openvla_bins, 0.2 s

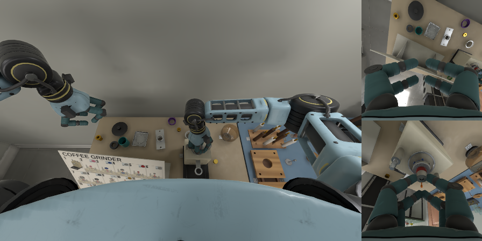R 92 121 591, 21 67 71, 78 -55 28, 14, tips 18 -15 130, 19 15 131, -19 5 127, -19 -4 127. L -299 -4 451, 0 47 88, 94 -30 16, 11, tips 19 14 109, 19 -13 109, -19 -13 109, -19 13 109. Base. Head 0 62. Camera 1524, 0 -47 -88

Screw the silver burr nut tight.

123 129 127 134 167 206 0 128 128 128 128 128 128 128 128 128 128 128 128 128 128 128 128 128 128 25 128 128 128 128 128 128 128 128 128 128 128 128 128 128 128 128 128
